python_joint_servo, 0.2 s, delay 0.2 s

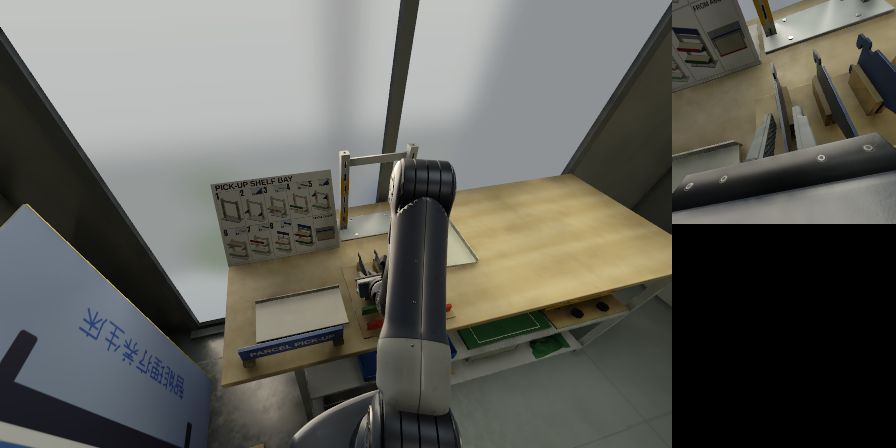R joints 26 59 116 158 51 2, 508 -151 56, 82 -9 -56, -10 -99 0, 24. Torso joints 578. Base. Camera 20 125 783, 70 -25 -67, -33 -94 0
arm.servo_j([0.461, 1.025, 2.030, 2.763, 0.890, 0.035])
arm.gripper.move(0.024)
torso.move(0.578)
base.move(0.000, 0.000, 0.000)

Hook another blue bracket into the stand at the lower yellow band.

arm.servo_j([0.463, 1.018, 2.030, 2.757, 0.875, 0.041])
arm.gripper.move(0.000)
